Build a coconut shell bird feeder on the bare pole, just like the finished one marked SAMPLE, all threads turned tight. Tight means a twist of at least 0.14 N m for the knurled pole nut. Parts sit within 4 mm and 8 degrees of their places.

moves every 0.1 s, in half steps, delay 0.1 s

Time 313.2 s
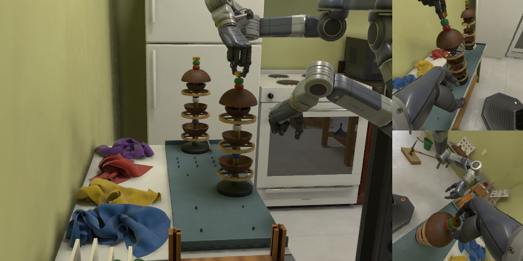C516 R535549579500600500547500412020t515522624i515571626m506543574r490540566l479539559e550520667 L568587542526591533579500438019t515477625i516429625m506457574r490460566l478461560e642578507

R503498503
Rt500504500i500494500
R503498503500502500500t500504500i499500500
R503498503500504500500t500502499i500497499
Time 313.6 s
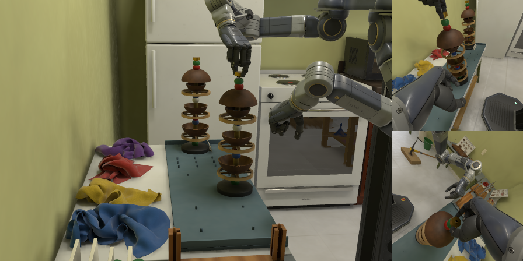C516 R535549579500600500547500412014t515526624i515567626m506543574r490540566l479539559e550520667 L568587542526591533579500438019t515477625i516429625m506457574r490460566l478461560e641578507

R503500503499512502500t501508498i501490497m500500498r500500498l500500499
R501500503499544502500t501514496i502484495m500500497r500500497l500500497
R503498503500580500500t502516496i503483495m500500497e514480557
R502498505500594500500m500500497r500500497l501500497
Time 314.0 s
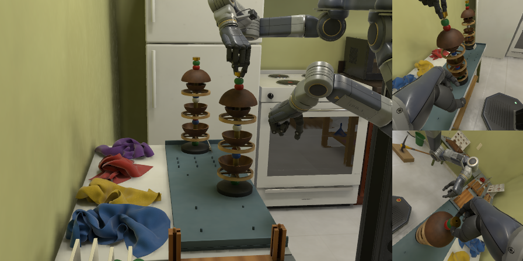C516 R534549579500600501532501405012t515527624i515565625m506543573r490540565l479540558e551520671 L568587542526591533579500438019t515477625i516429625m506457574r490460566l478461560e641578507

R503498503497594501500m500500497r500500497
R503498503497592501500m500500497l501501498e512440523
R503498503500590500500m500500497r500500497l500501498
R504498502500592500500e498454471
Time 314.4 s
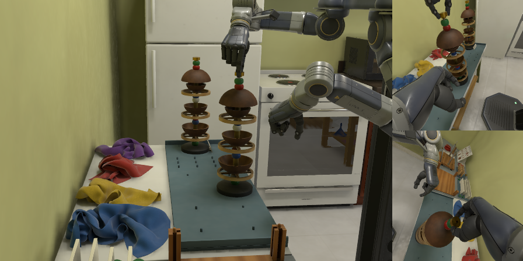C516 R535549579500600500464500407011t514528624i516566625m506543569r490540561l479540555e554510681 L568587542526591533579500438019t515477625i516429625m506457574r490460566l478461560e642577507

R504498502500596500500m500500497r500501497l500500498
R504498502500600500500
R504498502501600503500t504515496m500500497r500501498l500501498
R504498502501600503500
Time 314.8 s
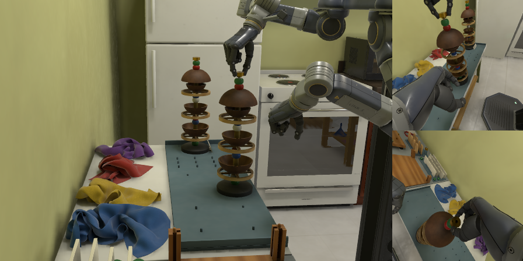C516 R535549579501600500412501452011t514529624i516566625m506544566r490541558l478541553e553500672 L568587542526591533579500438019t515477625i516429625m506457574r490460566l478461560e642577507

R504498502502600501500m500501498r500501498e500476395
R502498501503600499500e509474397
R503498499502598501500t503514496i501485496m500501499l500500499
R504498500502568501500t501506498i500494498
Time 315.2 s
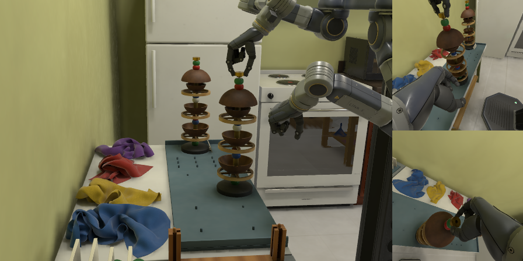C516 R535549579500600499403500524012t515528624i516565625m506544563r490542556l478542551e553495651 L568587542526591533579500438019t515477625i516429625m506457574r490460566l478461560e642577507

R504498502t501500500i500501500m500499501r500499501l500500501
R503498503500500500500t500498500i501501500m500499501l500500501
R503498503500488500500t501497500i501502500
R503498503501460498500t501497500i501503500e498490534
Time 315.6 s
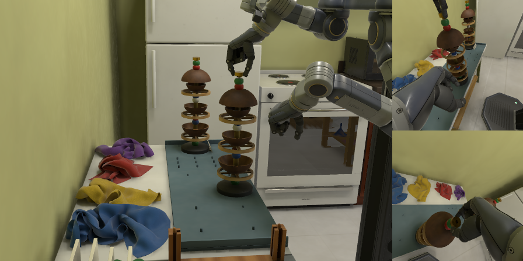C516 R535549579500600500414500551014t514527624i516567625m506544564r490541557l478542552e553496643 L568587542526591533579500438019t515477625i516429625m506457574r490460566l478461560e641577507

R504498502501422498500
R503498503500400500500t500498500e496498599
R502500505500394500500t500498500i499501500m500500504r500500503l500500501
R502500505500394500500m500500506r500499504l501497503e502528604
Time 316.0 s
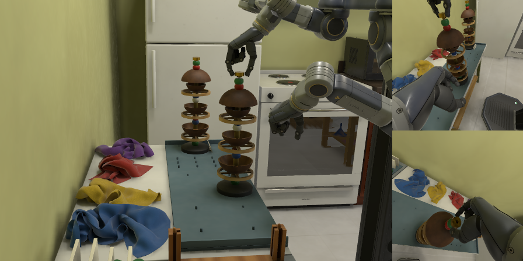C516 R535549579500600500400500503018t515524624i516570625m506544564r490541557l478542552e553494657 L568587542526591534579500438019t515477625i516429625m506457574r490460566l478461560e642577507

R503500503498394499500m500499507l501499503
R502498501498398499500m500500506r500501504l501498504e506552579
R501498503498406499500m500500504r500500504l501499503
R501498503498410499500r500501503l501499503
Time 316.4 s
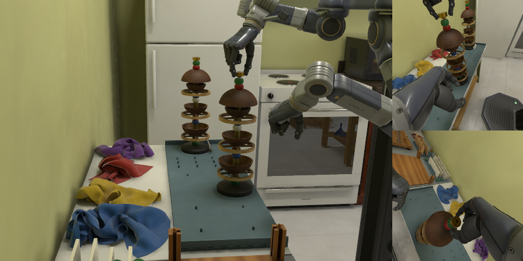C516 R535549579500600501427501432019t515523624i515571625m506543571r490540562l478540555e553502676 L568587542526591533579500438019t515477625i516429625m506457574r490460566l478461560e642577507

R502498501498412499500m500500502r500500502l500500502
R499498502498412499500r500500502e492554488 Le498498499
R500500500500406500500l500500501
R502500501500404500500l500500501
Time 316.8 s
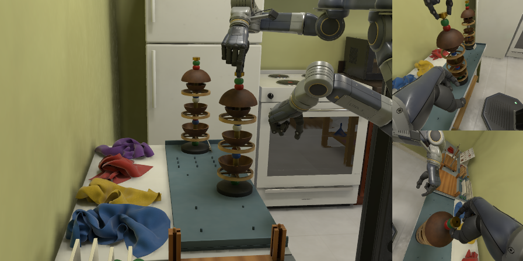C516 R535549580500600501484501401020t515523624i515571625m506543574r490541565l479539558e553515679 L568587542526591533579500438019t515477625i516429625m506457574r490460566l478461560e642577507

R504500502498430499500e489518456
R504500502499466502500
R503498503501488503500
R503498503
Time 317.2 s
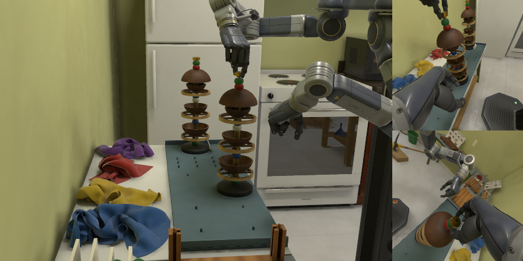C516 R534549579500600500534500406020t515523624i515571625m506543574r490540566l478539559e551519671 L568587542526591533579500438019t515477625i516429625m506457574r490460566l478461560e642578507

hold
hold
hold
hold
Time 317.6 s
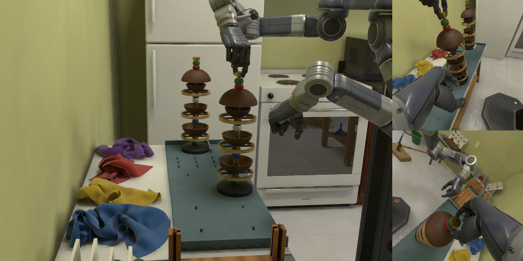C516 R534549579500600500536500407020t515523624i515571625m506543574r490540566l478539559e551519670 L568587542526591533579500438019t515477625i516429625m506457574r490460566l478461560e642578507

R504498502500504500500t500504500i499496500
R504498502500506500500
R503498503500506500500i500495500
R503498503500504500500t500503500i500495500
